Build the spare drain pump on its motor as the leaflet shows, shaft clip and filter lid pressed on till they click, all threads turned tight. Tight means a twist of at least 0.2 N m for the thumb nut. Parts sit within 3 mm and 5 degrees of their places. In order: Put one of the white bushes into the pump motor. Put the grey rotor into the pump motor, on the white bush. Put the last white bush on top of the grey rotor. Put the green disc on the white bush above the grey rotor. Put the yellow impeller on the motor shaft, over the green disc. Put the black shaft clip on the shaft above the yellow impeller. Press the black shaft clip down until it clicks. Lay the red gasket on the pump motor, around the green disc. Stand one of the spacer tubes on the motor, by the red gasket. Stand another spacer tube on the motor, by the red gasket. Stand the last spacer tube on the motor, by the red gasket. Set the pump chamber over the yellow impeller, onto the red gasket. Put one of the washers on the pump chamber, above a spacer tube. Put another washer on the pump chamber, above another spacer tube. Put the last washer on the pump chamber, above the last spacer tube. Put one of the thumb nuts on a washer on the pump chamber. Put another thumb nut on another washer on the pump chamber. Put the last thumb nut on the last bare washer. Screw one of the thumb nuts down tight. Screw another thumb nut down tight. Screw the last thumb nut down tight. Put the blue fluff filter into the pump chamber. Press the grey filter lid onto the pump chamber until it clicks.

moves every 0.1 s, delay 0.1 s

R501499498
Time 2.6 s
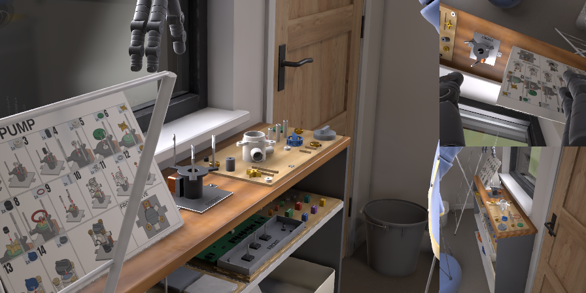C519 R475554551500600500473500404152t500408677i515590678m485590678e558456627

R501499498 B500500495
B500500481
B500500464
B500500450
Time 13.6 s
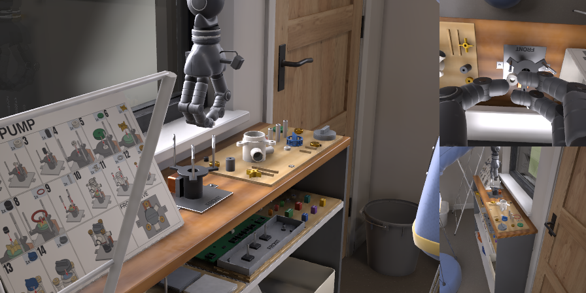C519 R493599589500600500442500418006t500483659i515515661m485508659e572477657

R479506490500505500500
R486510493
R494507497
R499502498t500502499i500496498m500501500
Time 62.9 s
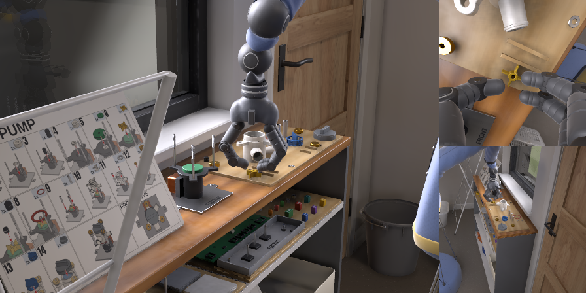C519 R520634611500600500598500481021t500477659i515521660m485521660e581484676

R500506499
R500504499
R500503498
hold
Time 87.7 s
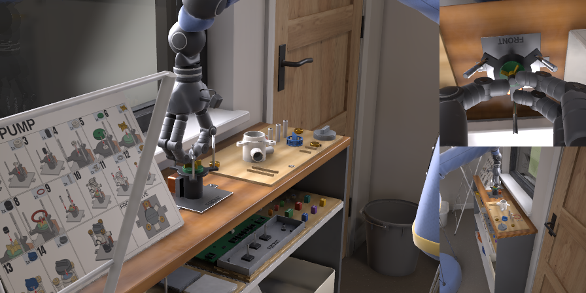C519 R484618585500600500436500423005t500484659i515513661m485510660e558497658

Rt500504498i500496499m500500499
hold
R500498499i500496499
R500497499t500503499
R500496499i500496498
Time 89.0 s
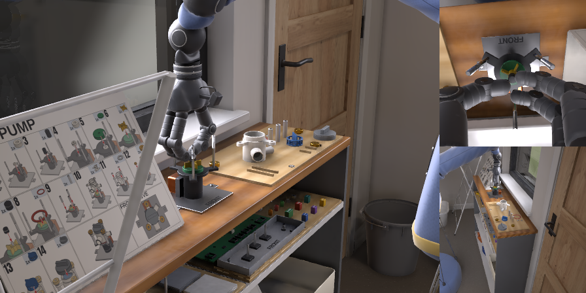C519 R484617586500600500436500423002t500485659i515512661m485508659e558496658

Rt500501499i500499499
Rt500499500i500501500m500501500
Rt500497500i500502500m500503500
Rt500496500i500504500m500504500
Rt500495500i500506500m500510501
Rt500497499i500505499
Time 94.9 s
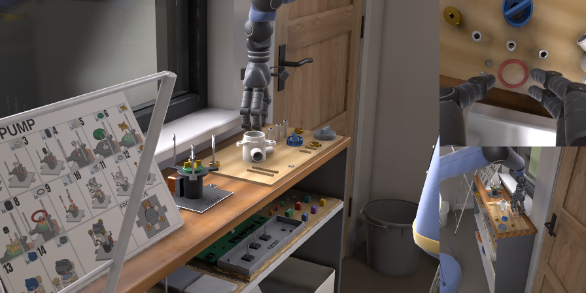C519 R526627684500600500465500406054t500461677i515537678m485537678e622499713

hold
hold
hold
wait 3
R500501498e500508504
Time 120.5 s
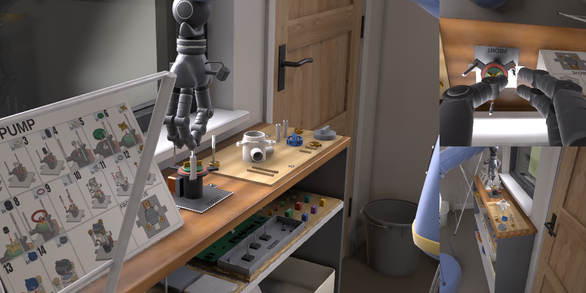C519 R485601574497600493448493415014t500481677i515518678m485518678e561490657

R499494499
hold
hold
hold
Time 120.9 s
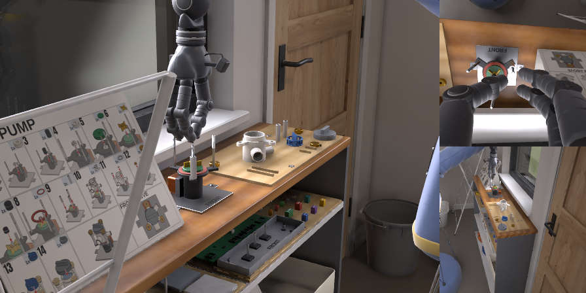C519 R485598574498600493448493415014t500481677i515518678m485518678e562489656

hold
hold
R500500499
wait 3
R502490501t500498499i500502500m500502500
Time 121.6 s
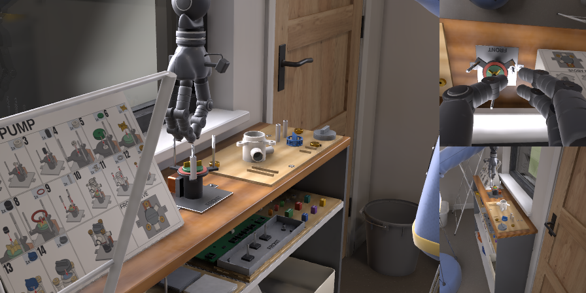C519 R485599574498600493448493415014t500481677i515518678m485518678e562489656

R504481505501500500500
R510481518
R517487531501499500500t500499500e522491523
R522497543501495500500e527494531
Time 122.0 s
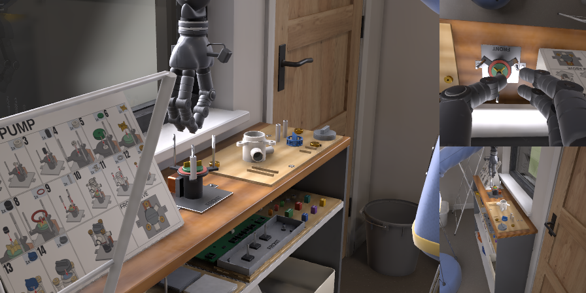C519 R487593578498600494448494415018t500479676i515519678m485519678e566486659

R526507548501491500500e528500535
R528514552501490499500e529505539
R528514553501492499500e531505538
R528514554502493499500e533506537
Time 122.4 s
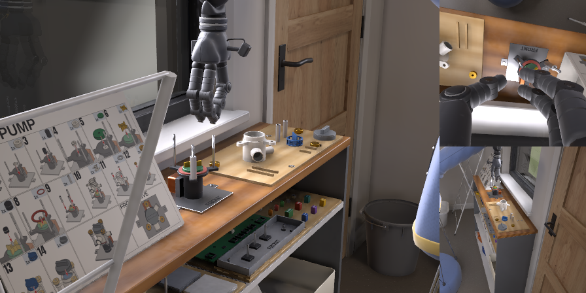C519 R497595598498600495457494410018t500479676i515520678m485520678e579484674

R529514553502493499500e534507535
R529514553502493499500e535507534
R528514554502493500500e536508532
R528514554501493500500e538509531
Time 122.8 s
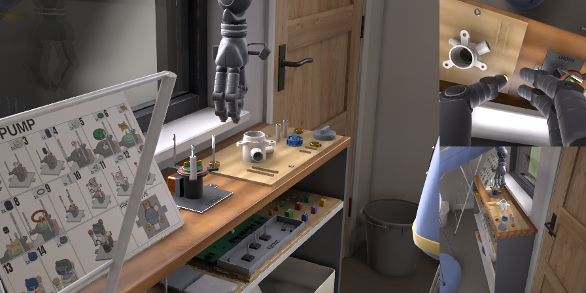C519 R509602623499600496467496406018t500479676i515520678m485520678e594487690

R529514554501493499500e538509529
R528513554502493499500e538510527
R528514553502493499500e538511525
R528514553502493499500e538511523
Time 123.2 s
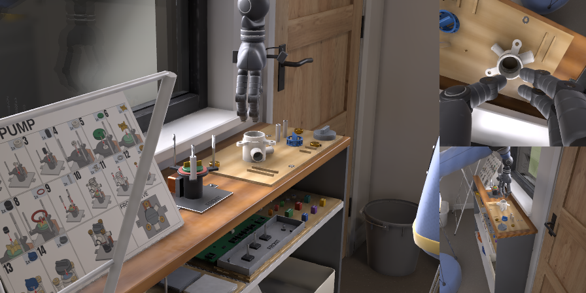C519 R521609647499600497478497403018t500479676i515520678m485520678e611491703

R528513553502493500500e539511522
R526512549502493500500e535511519
R523511543502494499500e530511516
R517508532502496499500e521508510
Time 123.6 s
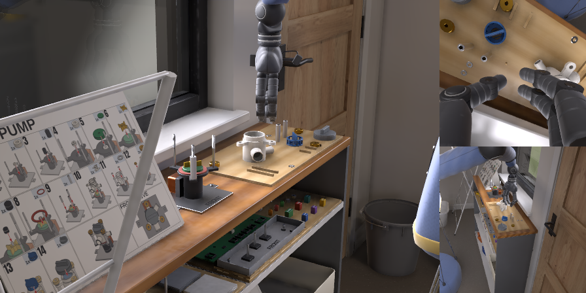C519 R533615670499600498488498401018t500479676i515520678m485520678e628495713

R511505521502498499500
R505501509
hold
hold
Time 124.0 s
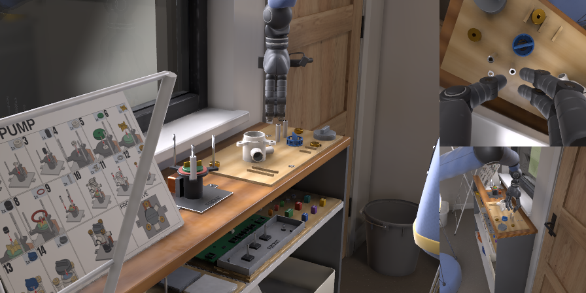C519 R538618681500600499492500400018t500479676i515520678m485520678e634497716

hold
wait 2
R500498498
hold
hold
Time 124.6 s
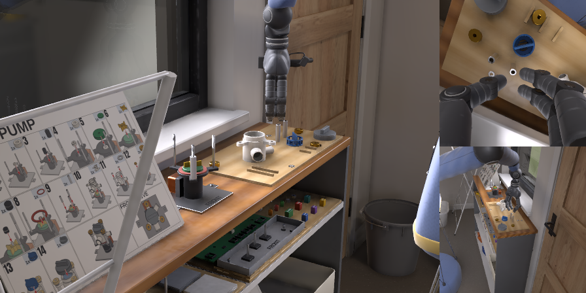C519 R538618681500600500492500400018t500479676i515520678m485520678e634497716

hold
R500501499
R500505499
R500508499
R500510498
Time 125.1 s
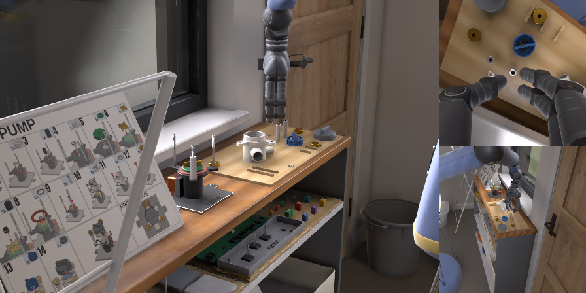C519 R538620681500600500492500400018t500479676i515520678m485520678e633498716

R501511498
R501512498
R500510499
R500507499
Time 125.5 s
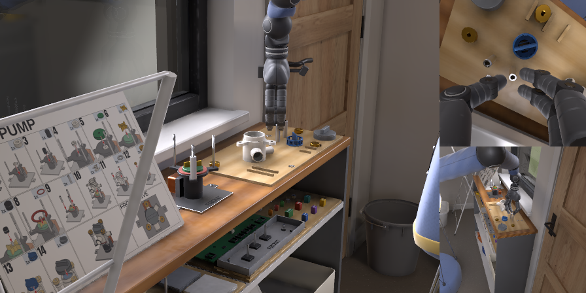C519 R538625681501600500492500400018t500479676i515520678m485520678e632501717

R500504498
R500502498
Re500500500
hold
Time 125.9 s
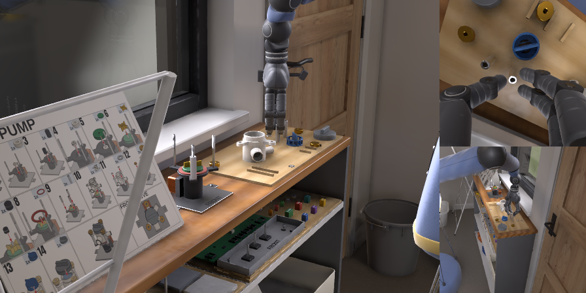C519 R538628681500600500492500400018t500479676i515520678m485520678e631503718

hold
R501499499
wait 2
Rt500504500i500496500m500495500
hold
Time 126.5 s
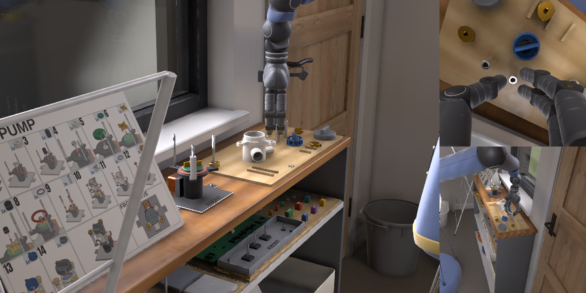C519 R538627681500600500492500400018t500479676i515520678m485519678e631502718

Rt500504500i500495500m500495500
Rt500504500i500495500m500495500
Rt500504500i500495500m500495500
Rt500504500i500495500m500495500
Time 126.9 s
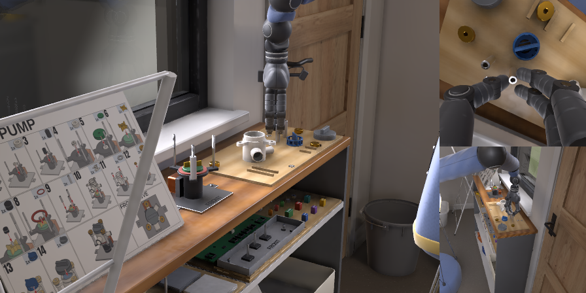C519 R538627681500600500492500400007t500484676i515514678m485513678e631502718

Rt500499500i500501500m500495500
Rt500502499i500498499m500499499
Rt500504498i500496498m500499498
Rm500500499
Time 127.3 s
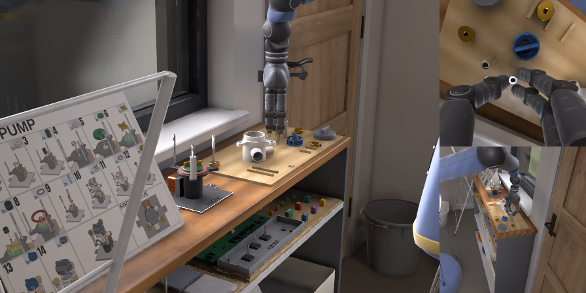C519 R538627681500600500492500400004t500485676i515514678m485509678e631502718

R500498498m500499500
R500496498
R500494499i500495498
R500492499
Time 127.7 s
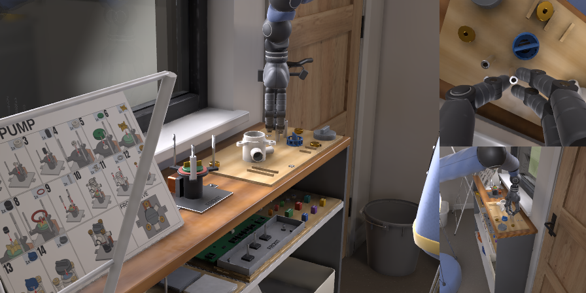C519 R538627681500600500492500400003t500486676i515514678m485508677e631502717

R501490499
R500489498
R500489498
R500489499
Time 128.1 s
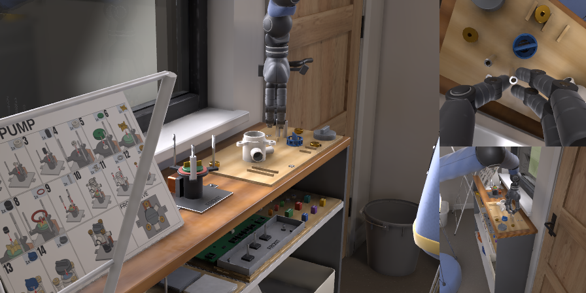C519 R538623681500600500492500400002t500486676i515513678m485508677e632500717

R500492499
hold
hold
hold
R497490495
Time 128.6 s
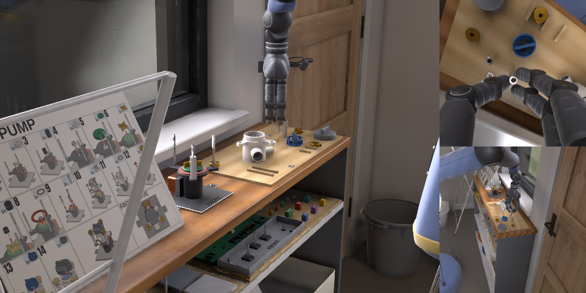C519 R538621681500600500492500400002t500486676i515513678m485508677e633499717

R493482489e496491495
R485479477e485487490
R477480467499502500500e474488486
R469481458499507500500e465490483
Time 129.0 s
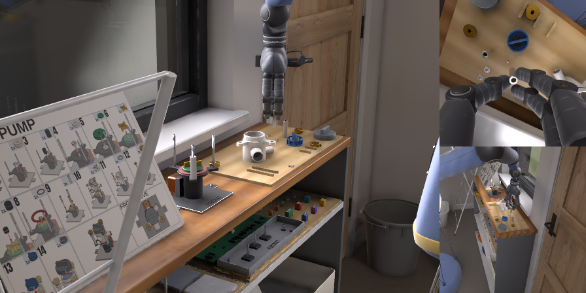C519 R534616676500600500492500400002t500486676i515513678m485508677e630495714

R465482452500510500500e459492480
R463482448500510500500e456492476
R463482448499509500500e456493475
R464482448499508500500e458494474
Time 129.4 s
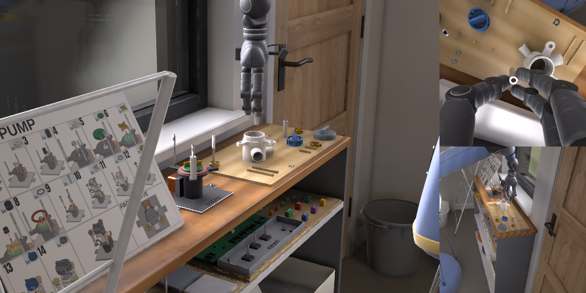C519 R520608657500600500480500402002t500486676i515513678m485508677e613490704

R463482448499508500500e457494471
R462482448499508500500e459495469
R462481448499507501500e460496467
R463483448499507501500e461497466
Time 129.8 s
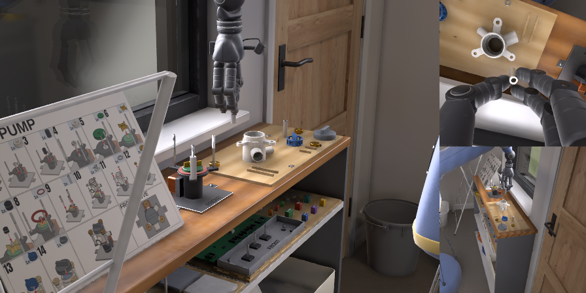C519 R504600635501600498468499405002t500486676i515513678m485508677e594486690

R463482447499508500500e461498463
R464483450500508500500e467488455
R466484453500508500500e472485453
R472486460500508501500e477492464
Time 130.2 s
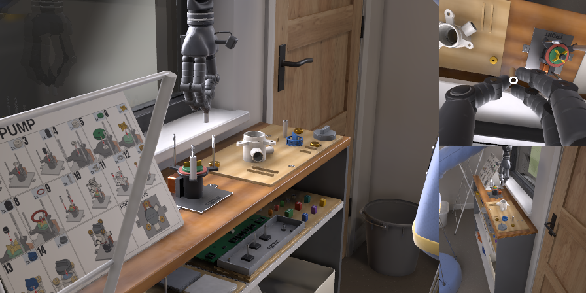C519 R488594613502600498457499410002t500486676i515513678m485508677e578482671

R478491468499508501500e479502475
R481495473499505501500
R482499475
R486506480
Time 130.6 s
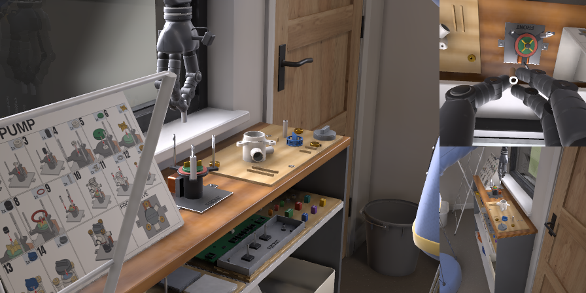C519 R478589598501600497448498415002t500486676i515513678m485508677e569480657

R492511486499500500500
R497507494
hold
hold
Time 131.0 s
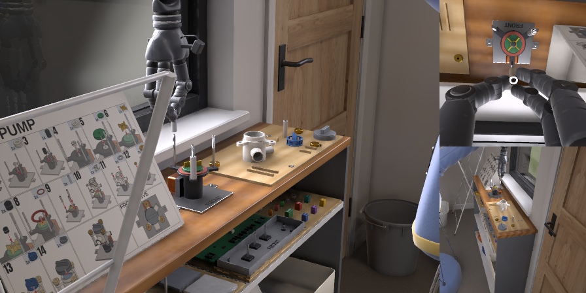C519 R474593592502600496448498415002t500486676i515513678m485508677e564484653

R501499498
hold
hold
hold
R500500499
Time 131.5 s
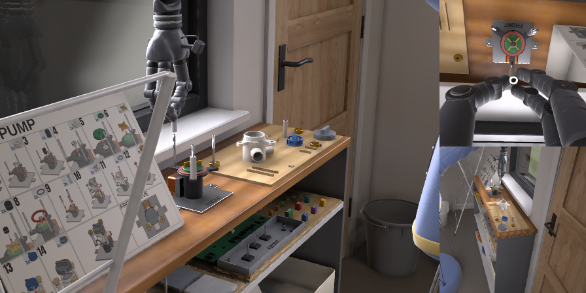C519 R474593592501600496448497415002t500486676i515513678m485508677e564484654

hold
hold
R500499498
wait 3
R501500498
R501502498
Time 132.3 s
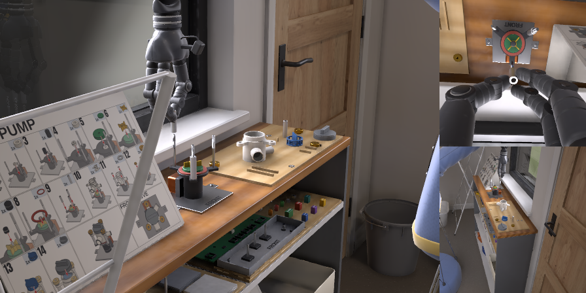C519 R474593592501600496448497415002t500486676i515513678m485508677e564484654

R500504498
R500505498
R500507498
R501510498
